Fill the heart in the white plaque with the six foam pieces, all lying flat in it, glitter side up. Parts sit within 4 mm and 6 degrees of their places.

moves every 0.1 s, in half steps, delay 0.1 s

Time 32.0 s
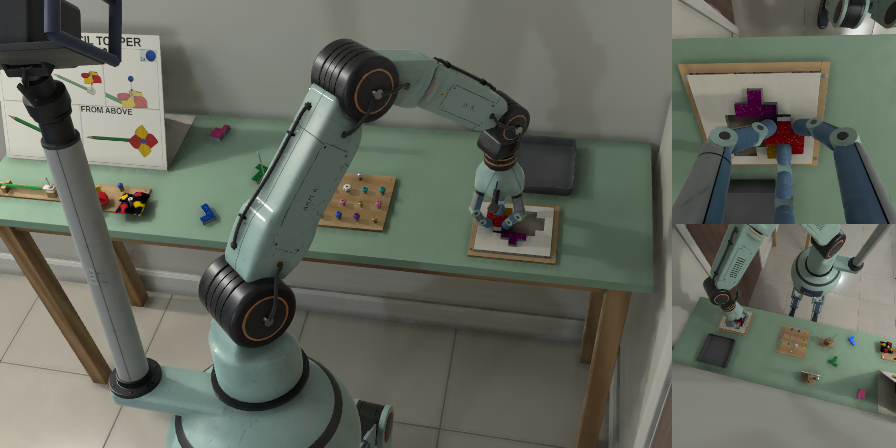C547 R548801525499600496428502570024t500481647i518511647m482510647e490684493

Rt500495500i503502500
hold
hold
R500498500
R500494500
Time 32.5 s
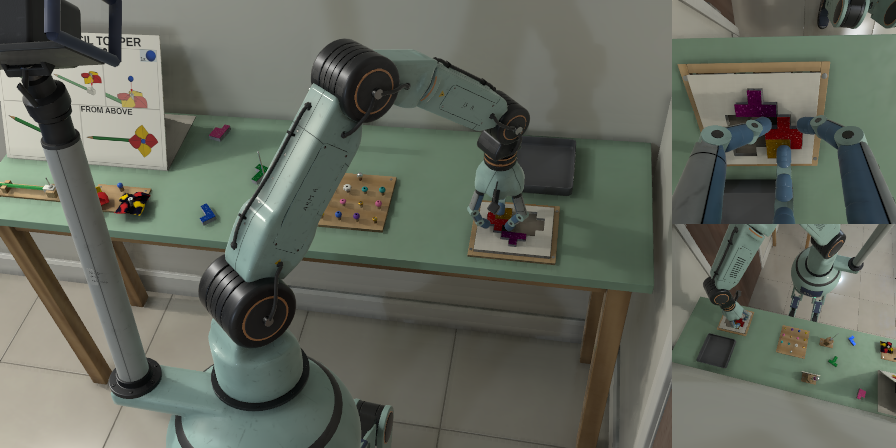C547 R548801525499600496428502570033t500475647i522513647m479512647e490684493

R500488500
R500486500
R500488500
hold
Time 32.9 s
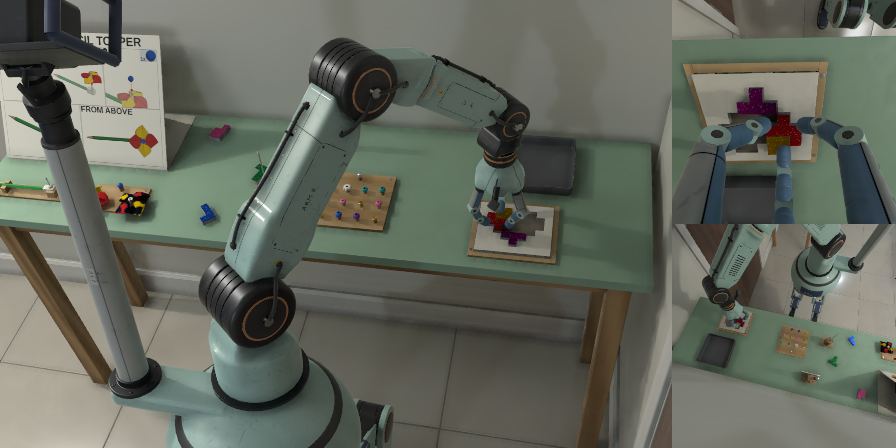C547 R548799525499600496428502570034t500475647i522513647m478512647e489683493

hold
hold
R499470501501500499500
R493440504504498496500t500494500i505503500m495503500
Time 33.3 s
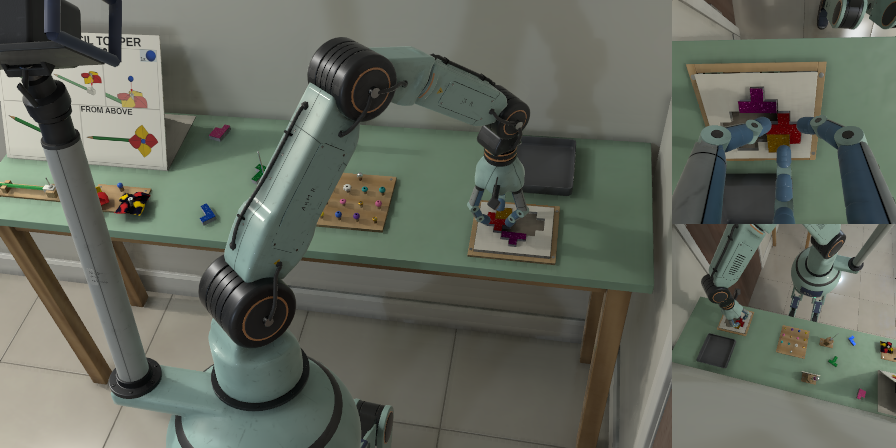C547 R548798525499600496428502570034t500475647i522513647m478512647e489682493

R474428511512492483500t500493500i507504500m493504500
R453434523518484472500
R424442540523474464500t500497500
R404454553528466460500
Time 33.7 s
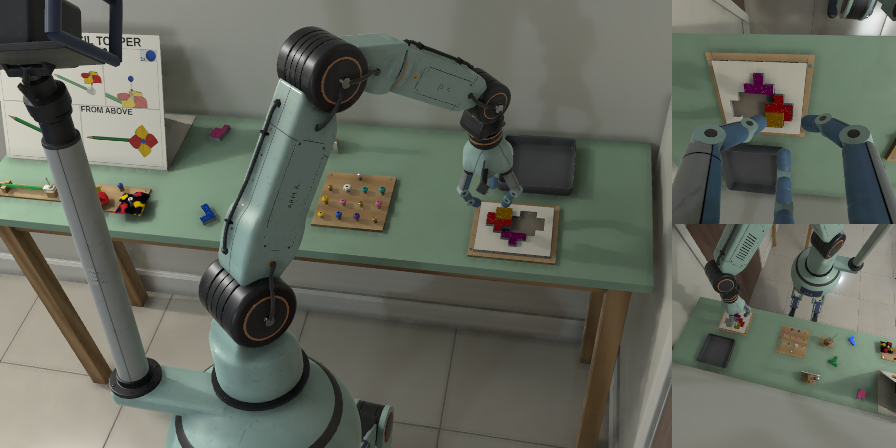C547 R543784528511599504425506565046t500469647i527516647m473515647e476671487

R393470559526464467500
R391484560522466479500
R390494564513468490500
R390500564506470500500
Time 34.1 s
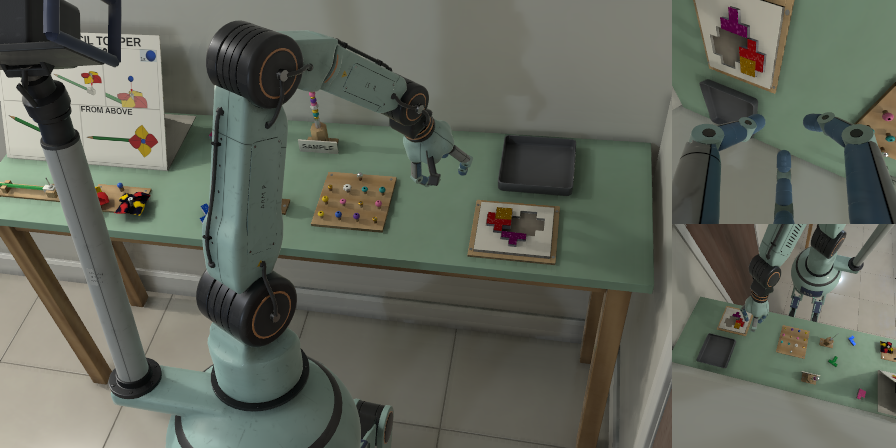C547 R522777541531591528413516546049t500467647i529517647m472516647e456661478

R391502566501470507500
R390502564500472508500
R388500566503474509500
R390500564507478507500
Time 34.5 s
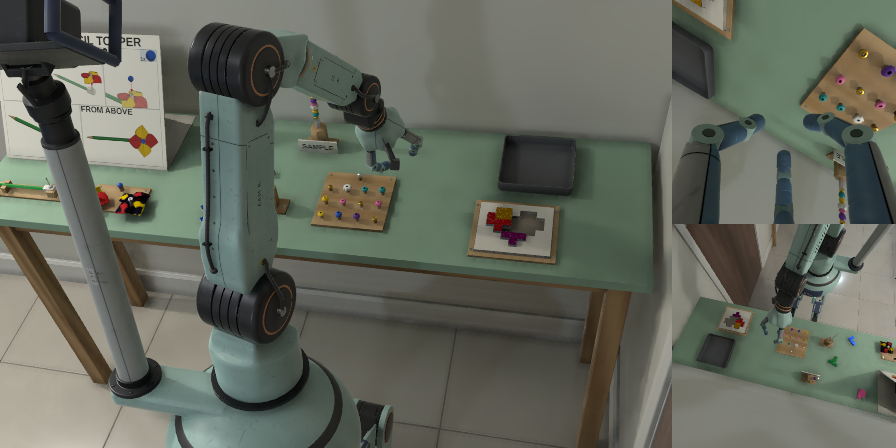C547 R498777556523591536404514526049t500467647i529517647m472516647e451660478

R390500564507480507500
R388500566504482510500
R387502564503484511500
R387502564504488513500
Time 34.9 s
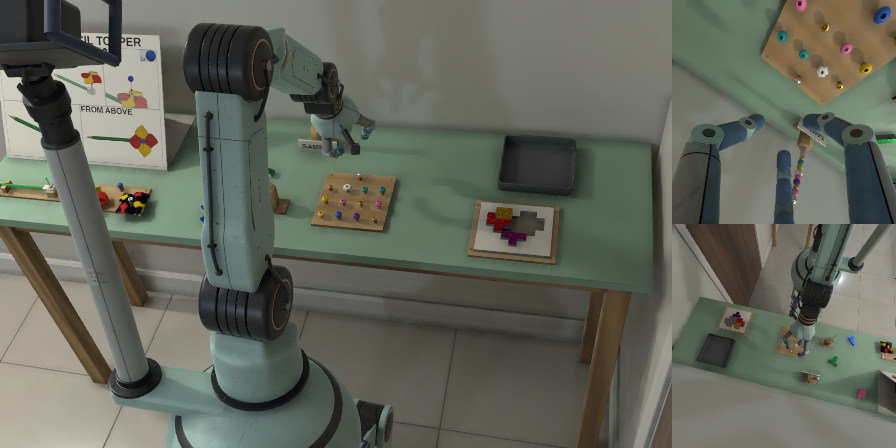C547 R474776570513590542401509512049t500467647i529517647m472516647e449661481

R387500564503490514500
R387500564501492513500
R388502563501494513500
R390502564500496514500
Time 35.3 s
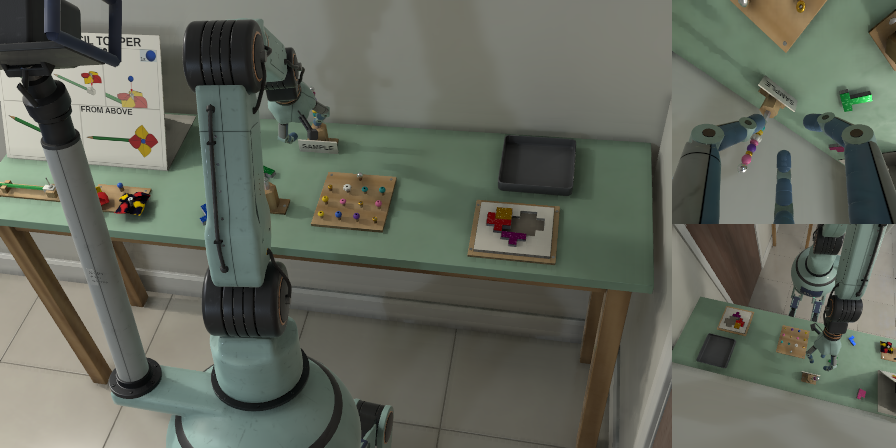C547 R450776584503590545400501504049t500467647i529517647m472516647e445664489

R388502566498498516500
R388506566495502515500
R387520567483506511500
R391536566467510506500
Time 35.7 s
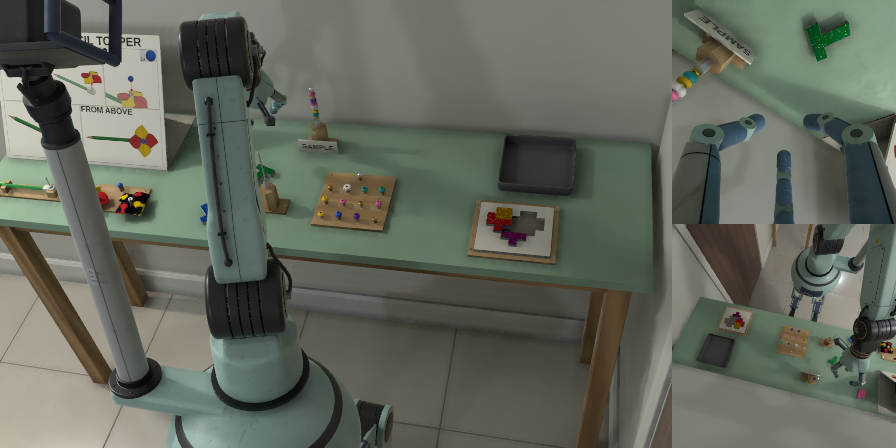C547 R426777598493590543400491503049t500467647i529517647m472516647e440671500

R403554560460512502500
R413564553459514498500
R430568543462512495500
R450568532468510492500
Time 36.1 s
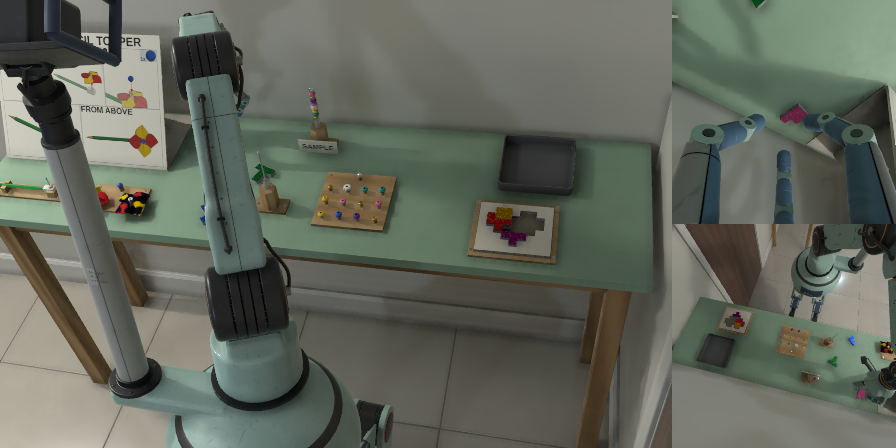C547 R404787610495598517401492515049t500467647i529517647m472516647e428693522

R471554519477506494500
R489532508492502497500
R499514501
hold
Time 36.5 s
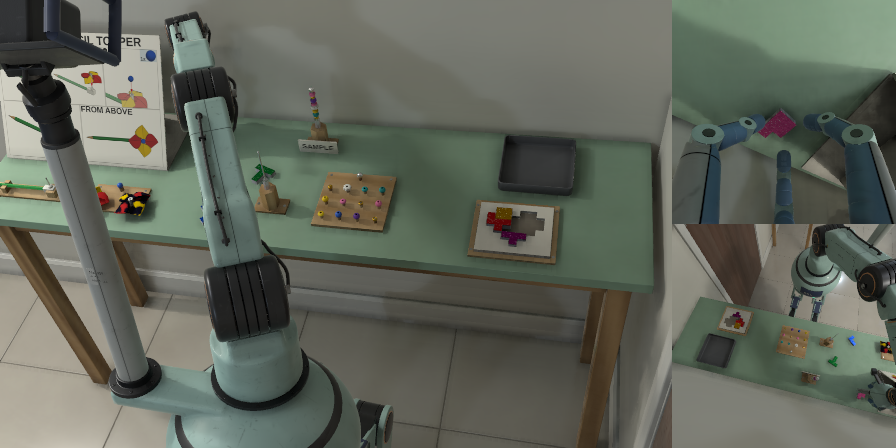C547 R397799614500600500402500521049t500467647i529517647m472516647e420716533

R501500501
hold
hold
R501500501
R503504506
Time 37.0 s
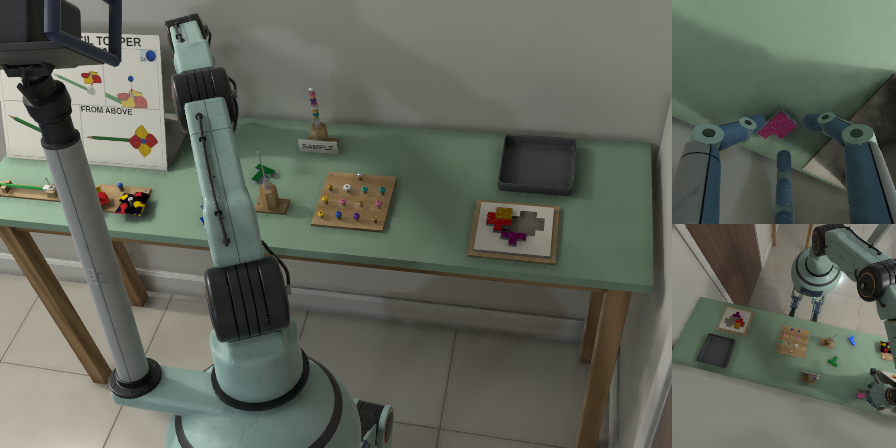C547 R397799615500600500402500521049t500467647i529517647m472516647e420716533

R503508509497502500500
R503512509
R501518507500500500500
R501524504
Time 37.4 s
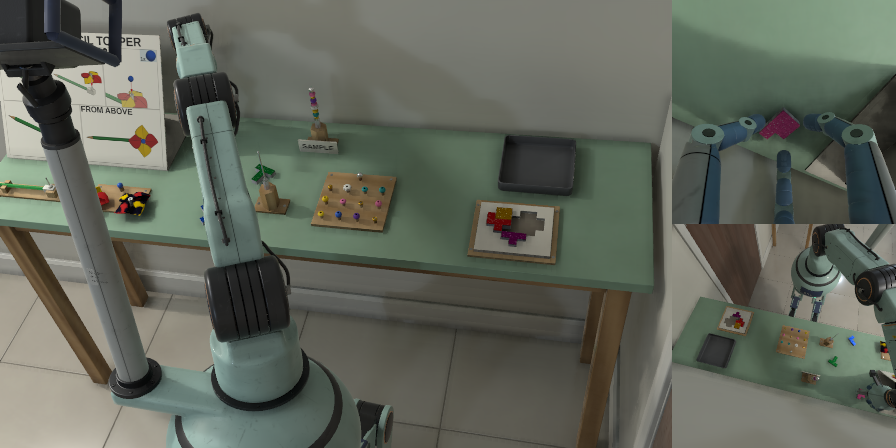C547 R398801616500600499402500521049t500467647i529517647m472516647e420720534

R500520500
R500514500
hold
R500502500
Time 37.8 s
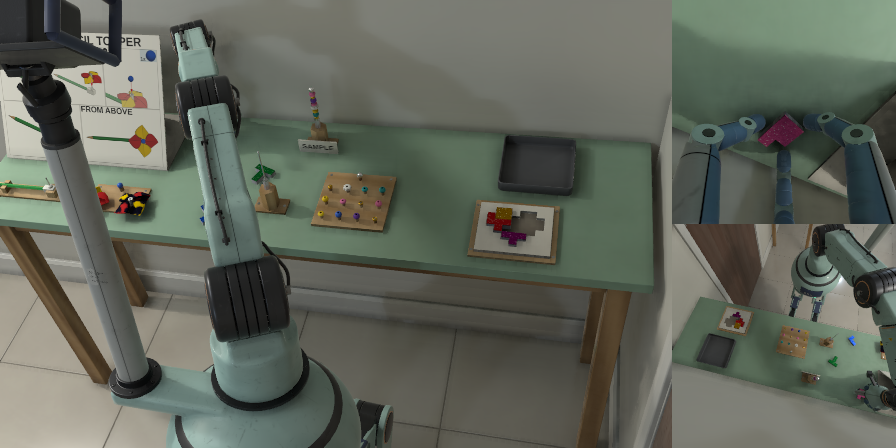C547 R398805616500600499402500521049t500467647i529517647m472516647e420722535

Rt500505500i496497500m505497500
hold
Rt500505500i496497500
Rt500505500i496498500m505497500
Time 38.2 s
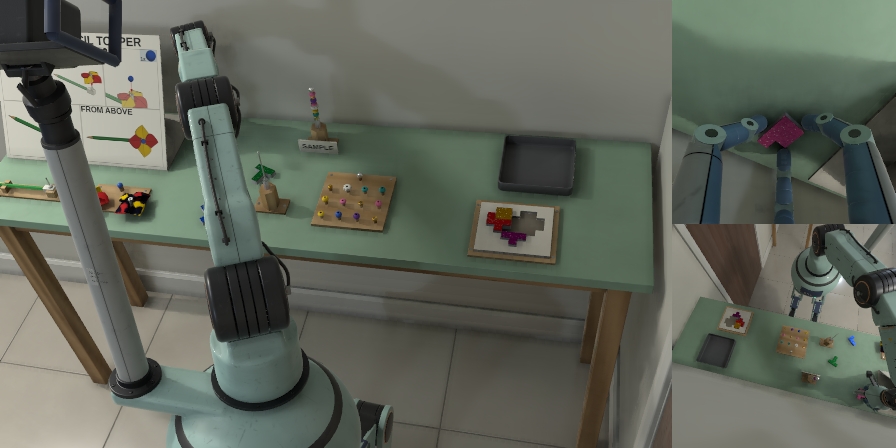C547 R398805616500600500402500521043t500471647i526515647m474515647e420722535

Rt500505500i496498500m504498500
Rt500501500i499500500m501499500
Rt500500499i499499499m501499499
hold
hold
